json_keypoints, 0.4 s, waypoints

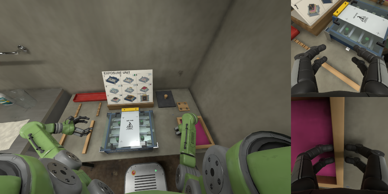R 365 -334 6, 0 -9 -100, 0 100 -9, 25, tips 18 -21 131, 18 20 131, -18 21 131, -18 -21 131. L 416 377 170, 35 -61 -71, -86 -50 0, 70, tips 19 43 147, 18 -43 146, -18 -43 146, -18 43 146. Base. Camera 108 -5 829, 63 -5 -78, -8 -100 0
{"right": {"points": [364.8, -322.8, 125.6, 364.6, -356.4, 8.2, 364.7, -311.4, 4.0], "thumb": [18.4, -20.7, 130.8], "index": [18.4, 20.4, 130.7], "middle": [-18.4, 20.6, 130.8], "ring": [-18.4, -21.0, 130.8]}, "left": {"points": [373.1, 450.1, 255.2, 376.9, 354.2, 170.4, 454.4, 399.2, 170.3], "thumb": [18.6, 43.0, 146.6], "index": [18.4, -42.5, 146.1], "middle": [-18.4, -42.5, 146.4], "ring": [-18.4, 43.3, 146.3]}, "base": [0.0, 0.0, 0.000]}

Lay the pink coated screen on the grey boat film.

{"right": {"points": [364.7, -322.8, 125.6, 364.5, -352.2, 7.8, 364.6, -315.6, 4.4], "thumb": [18.4, -15.2, 130.4], "index": [18.4, 17.1, 130.0], "middle": [-18.4, 16.5, 130.9], "ring": [-18.4, -17.6, 130.0]}, "left": {"points": [372.9, 450.1, 255.3, 376.7, 354.1, 170.5, 454.3, 399.2, 170.4], "thumb": [18.6, 43.3, 146.6], "index": [18.4, -42.2, 146.1], "middle": [-18.4, -42.1, 146.2], "ring": [-18.4, 43.9, 146.2]}, "base": [0.0, -0.1, 0.000]}
